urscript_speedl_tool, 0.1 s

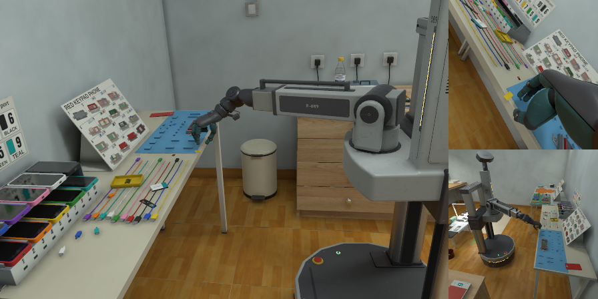R -132 590 1440, -26 97 4, -93 -24 -28, 24, tips 15 28 122, 24 67 123, 6 67 123, -9 32 78, -18 32 70. Base. Camera 1405, -3 40 91, 100 7 0

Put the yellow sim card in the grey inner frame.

speedl(in_tool([-0.001, -0.001, 0.010, 0.00, 0.00, 0.00]), a=5)
rq_move(184)
set_thumb([0.000, 0.000, 0.000])
set_index([0.000, 0.000, 0.000])
set_middle([0.000, 0.000, 0.000])
set_ring([0.000, 0.000, 0.000])
set_little([0.000, 0.000, 0.000])
set_base([0.000, 0.000, 0.00])
